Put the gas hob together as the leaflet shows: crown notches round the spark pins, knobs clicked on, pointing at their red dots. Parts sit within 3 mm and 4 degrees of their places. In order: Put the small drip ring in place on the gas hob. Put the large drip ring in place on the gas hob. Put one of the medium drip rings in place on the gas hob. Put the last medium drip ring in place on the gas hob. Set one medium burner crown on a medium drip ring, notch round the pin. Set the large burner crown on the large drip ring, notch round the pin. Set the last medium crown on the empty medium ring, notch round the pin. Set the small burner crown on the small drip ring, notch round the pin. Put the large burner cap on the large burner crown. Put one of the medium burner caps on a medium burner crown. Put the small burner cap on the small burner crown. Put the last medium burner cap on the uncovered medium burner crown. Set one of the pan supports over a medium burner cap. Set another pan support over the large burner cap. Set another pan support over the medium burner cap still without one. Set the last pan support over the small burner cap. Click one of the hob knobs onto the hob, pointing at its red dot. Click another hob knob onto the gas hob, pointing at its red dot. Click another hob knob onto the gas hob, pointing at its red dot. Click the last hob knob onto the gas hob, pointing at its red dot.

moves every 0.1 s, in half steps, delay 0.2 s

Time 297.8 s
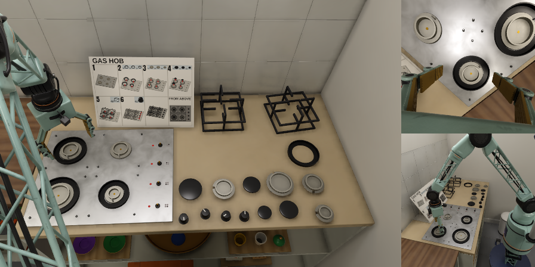C551 R384736423500600500425500433152e412561352

R633500499500500497500
R634500502
R633500499
R635502501
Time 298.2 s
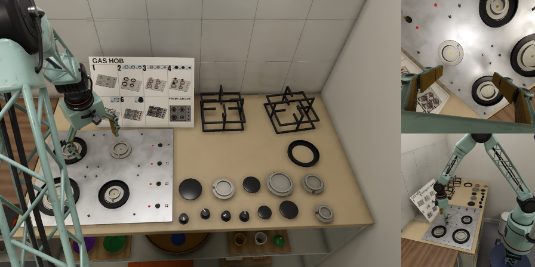C551 R411735423498600500425499433152e428557352

R633500499
R634500502
R634500502
R635500501
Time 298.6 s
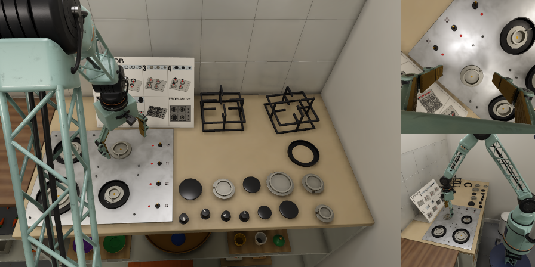C551 R439735423498600500425499433152e445556353

R635500501
R635500501
R635502501
R635502501
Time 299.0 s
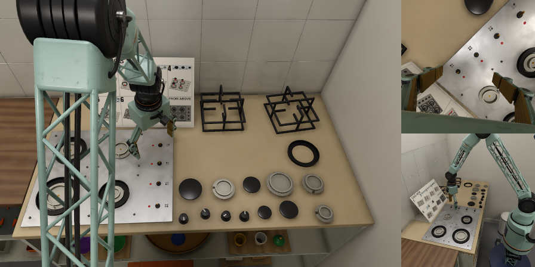C551 R467734424498600500425499433152e461556353

R636502502
R635500501
R634500502
R635500501
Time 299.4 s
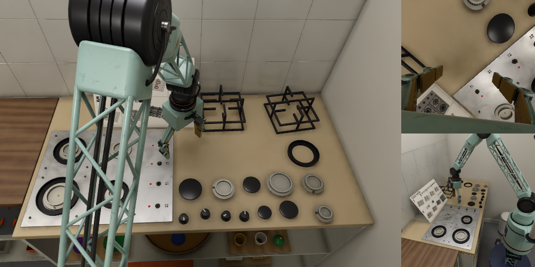C551 R495735424498600500425498433152e478558352

R636502502
R635502501
R634500502
R634500502
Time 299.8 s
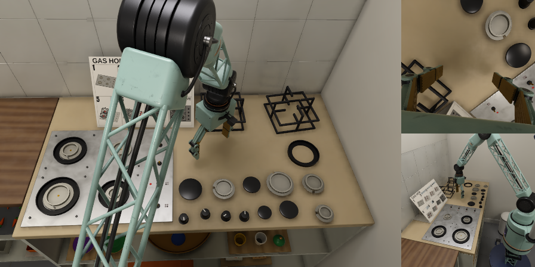C551 R523734424498600500425498433152e494562352

R635502504
R636502502
R635502501
R635500501
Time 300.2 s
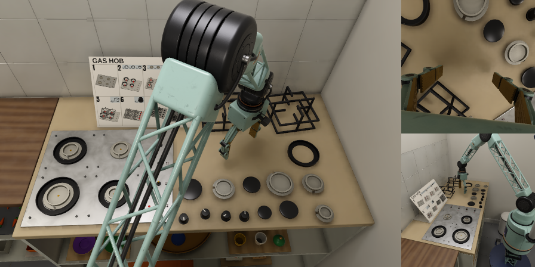C551 R551734425498600500425498433152e510568351

R634502502
R635504504
R636506502
R634508502
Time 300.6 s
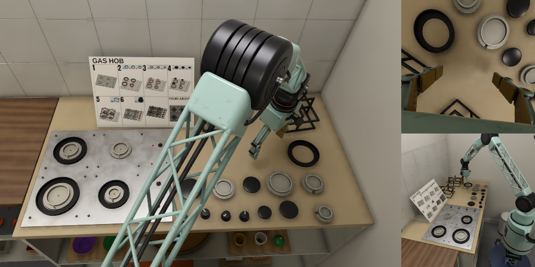C551 R579734425498600500425498434152e525577351

R621514502
R602520502
R568522502
R540520502
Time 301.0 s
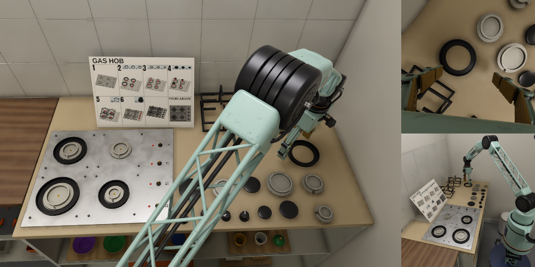C551 R606735425498600499425498434152e541590351

R516514503
hold
hold
hold
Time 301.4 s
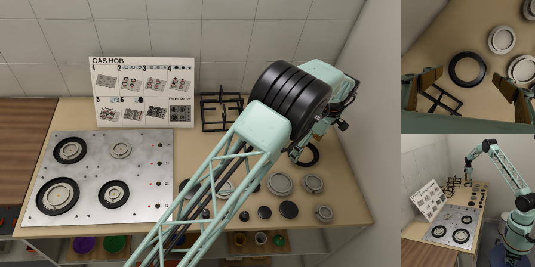C551 R616739425499600500425499434152e547596351

hold
hold
R500512500
R500524500
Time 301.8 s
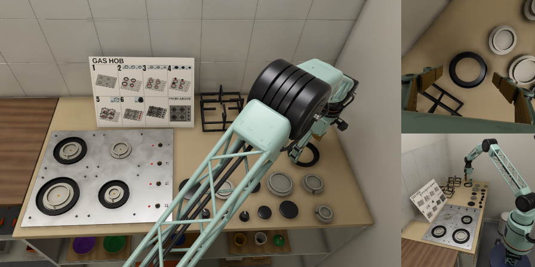C551 R616739425500600500425500434152e546596351

R500532500
R500528500500500500474
R500518500
hold
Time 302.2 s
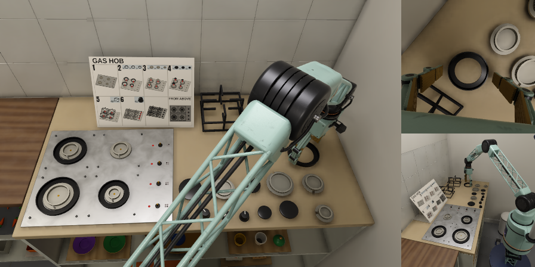C551 R616743425500600500425500434152e547598352

R500502500
hold
hold
hold
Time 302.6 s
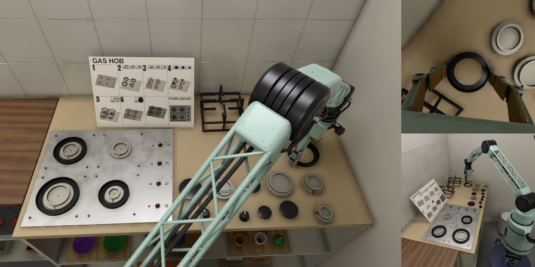C551 R616746425500600500425500434130e547599353

hold
R500488500
R497472500
R476448501
R450436500
R413440501
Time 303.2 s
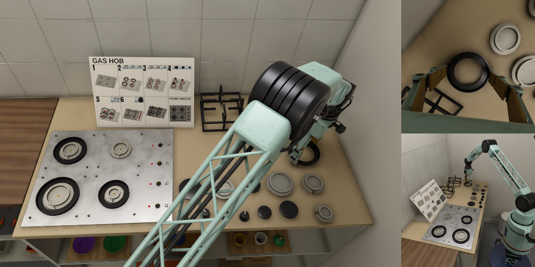C551 R616742425500600500425500434129e547597352

R387456502
R369476500
R365484499
R367494501
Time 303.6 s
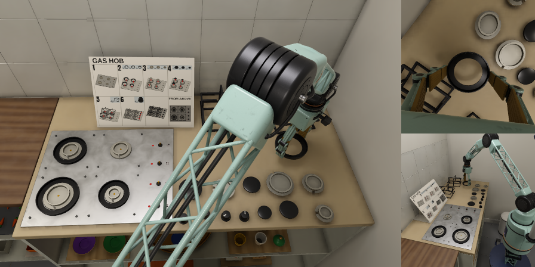C551 R596731426502600501425502434129e535583349

R365498502
R365498502
R364498501
R365500499
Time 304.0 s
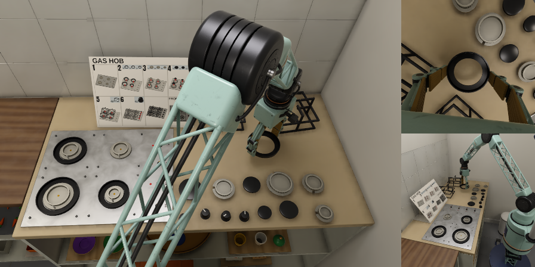C551 R568730426502600501425502434129e518571349

R367500501
R365500502
R364500501
R365502502
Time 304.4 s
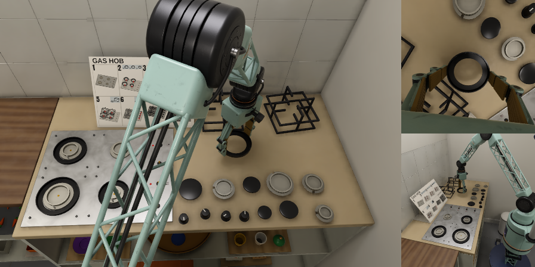C551 R540730425502600501425502434129e502563349

R364500501
R365500502
R365500502
R365500502
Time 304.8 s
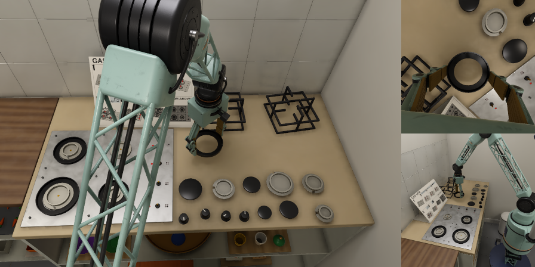C551 R511730425502600501425502434129e486558350

R365500502
R364500501
R362500502
R362500502
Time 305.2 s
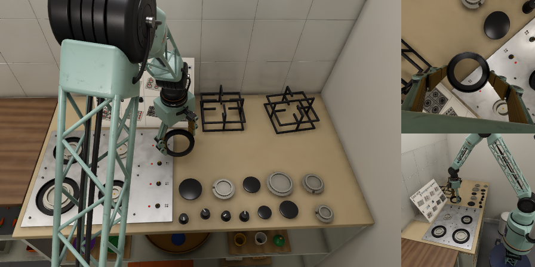C551 R483730425502600500425502434129e470555350

R364502504
R365504502
R365508502
R378512502
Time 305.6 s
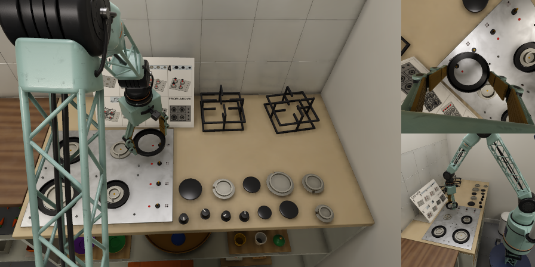C551 R454730425502600500425502434129e454554351

R395516504
R429520503
R461520504
R485514503
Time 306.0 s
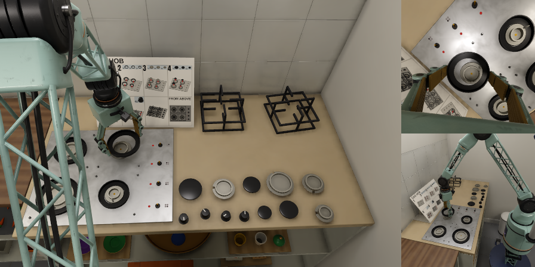C551 R431733425502600500425502434129e439555352

hold
hold
hold
R502512501
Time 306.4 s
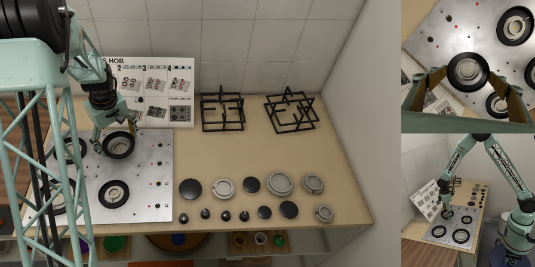C551 R427735425500600500425500434129e437557354

R502524501
R500534503
R499532502
R500528500
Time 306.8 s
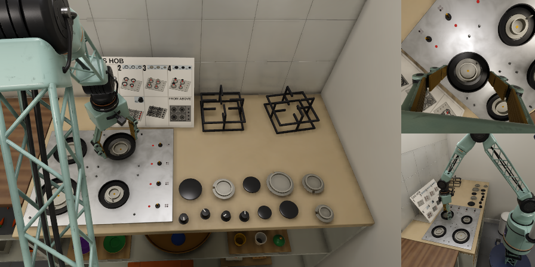C551 R428739425500600500425500434129e437558356

R501520498
R500508500
hold
hold
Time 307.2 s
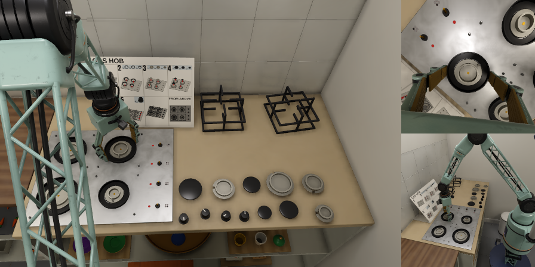C551 R427744425500600500425500434130e437562359

R500502500500500500514
R500500500
hold
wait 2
R500496500
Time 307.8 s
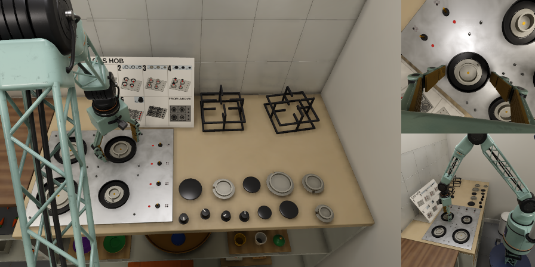C551 R427744425500600500425500434144e437562359

R500486500
R501474498500500500460
R511458496500502500460
R527446489500504500460
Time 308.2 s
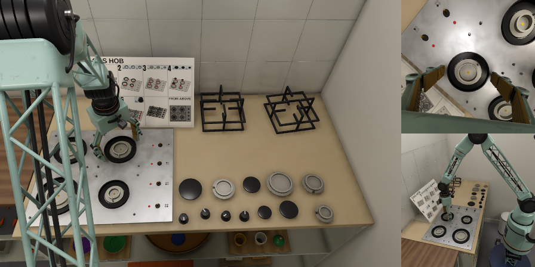C551 R427742425500600500425500434144e437561359

R560448475500516500460
R590458461500530500471
R612474453499548502500
R619484448497564500500
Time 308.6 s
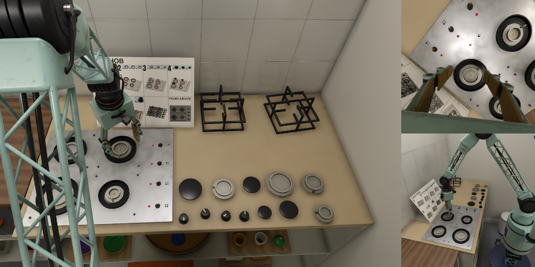C551 R436732422500600501420501440099e441554351

R623494449497572497500
R620498450497572497500
R622500448497574497500
R623500449497574497500
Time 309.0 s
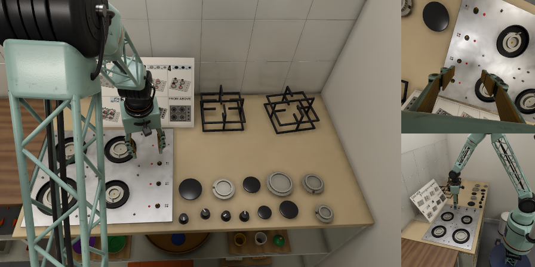C551 R461729411499600501402499482086e456548343

R625502448498574496500
R625500448497572495500
R622500448497572495500
R623502449497572495500
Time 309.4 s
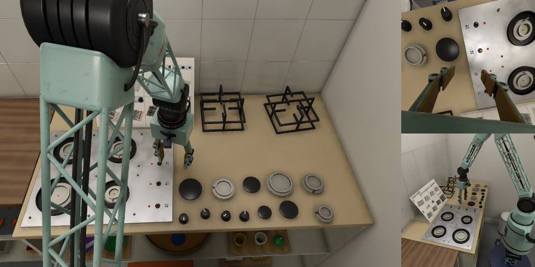C551 R487728400498600501406498535086e471546337

R623506446498568496500
R620508450498560496500
R609514453495540496500
R593518460495524496500
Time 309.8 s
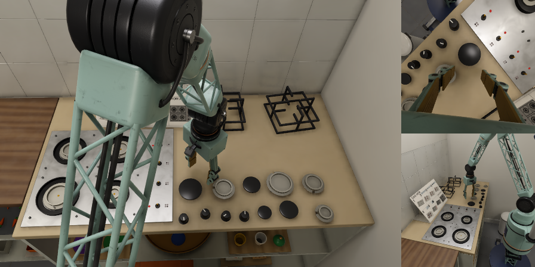C551 R513729390498600502435498576086e486545331

R564522473
R536520485
R514514496
hold
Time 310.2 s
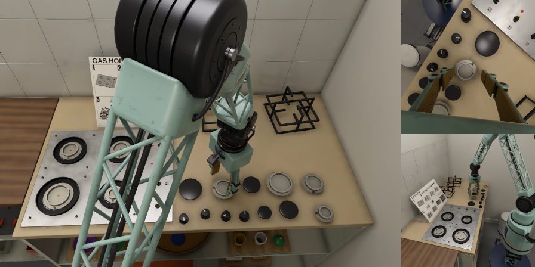C551 R530732383498600501448498585086e498547329

hold
R499500502500500497500
hold
R500500500
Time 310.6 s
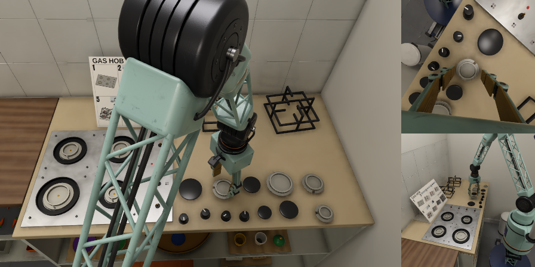C551 R531733382500600500447500585086e499548330

R502502501500502500500
R503512500500510500500
R504524498500516500500
R504534498500514500500
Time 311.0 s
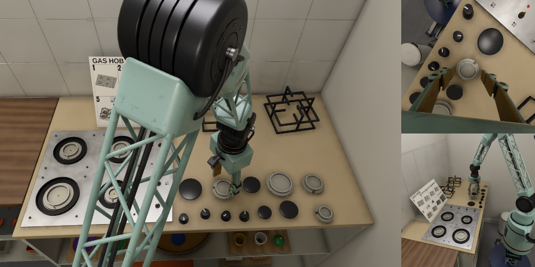C551 R531734383500600500449500586086e499548330

R501534498500506500474
R500524500
R500510500
hold
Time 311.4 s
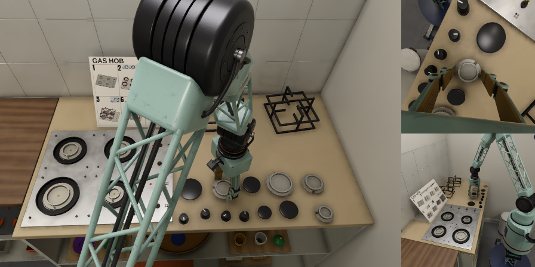C551 R531741382500600500456500590086e502552334

hold
hold
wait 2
R500486500
R496472502
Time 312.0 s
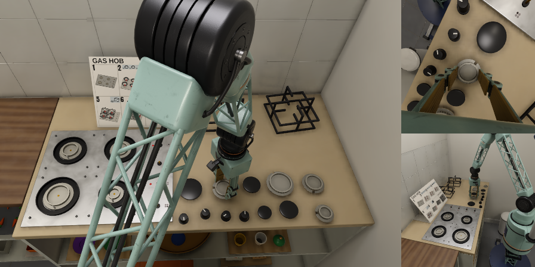C551 R531741382500600500455500590065e502553335

R476452506500498500500
R452444514500494500500
R414448522500486500500
R389464530500478500500
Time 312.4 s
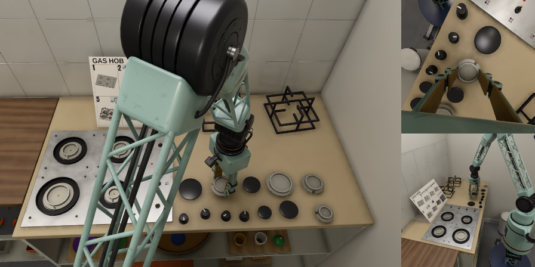C551 R528734383500600500455500589065e499549331

R375480534499468502500
R371490536499458504500
R371496536501452506500
R370498534501450506500
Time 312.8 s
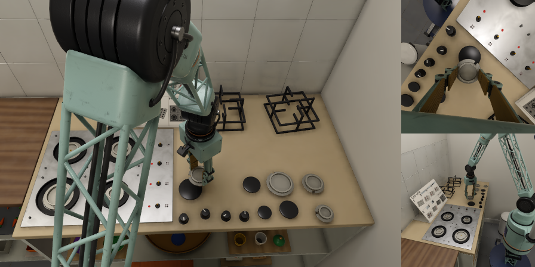C551 R505727389503600500439502579065e482543329

R370500534501450506500
R368500536501450506500
R370502534501448506500
R370500534501448506500
